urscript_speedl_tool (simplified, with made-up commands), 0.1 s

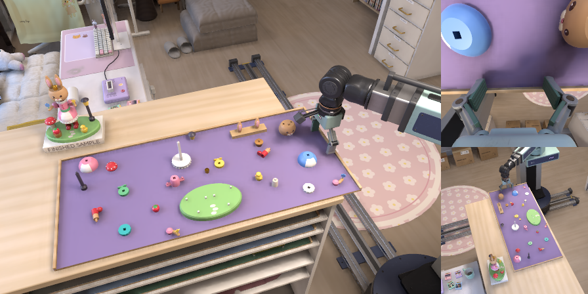R 292 813 816, 0 100 0, -27 0 96, 96. Base. Camera 1669, -3 71 70, 100 4 0

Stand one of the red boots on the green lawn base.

speedl(in_tool([0.077, -0.002, -0.075, 0.19, 0.22, 1.10]), a=5)
rq_move(106)
set_base([0.000, 0.000, 0.00])
